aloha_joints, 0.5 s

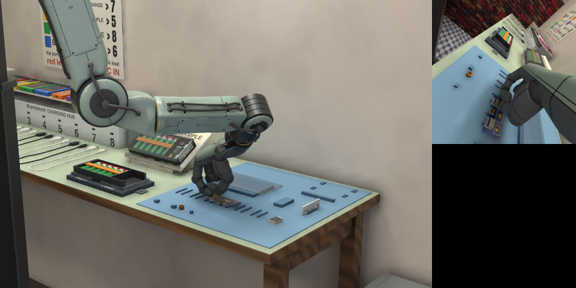R joints -36 8 78 39 -96 -113, 320 332 9, 3 12 -99, -85 52 4, 0, tips 25 60 118, 30 64 133, 8 55 75, -14 52 67. Torso joints 800. Camera 739 -1201 596, -25 93 -28, 96 26 0
[-0.635, 0.140, 1.365, 0.673, -1.669, -1.981, 0.00, 0.025, 0.060, 0.118, 0.030, 0.064, 0.133, 0.008, 0.055, 0.075, -0.014, 0.052, 0.067, 0.800]

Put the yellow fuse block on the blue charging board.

[-0.635, 0.140, 1.367, 0.673, -1.671, -1.979, 0.03, 0.022, 0.040, 0.128, 0.024, 0.072, 0.130, 0.008, 0.052, 0.089, -0.013, 0.049, 0.079, 0.800]
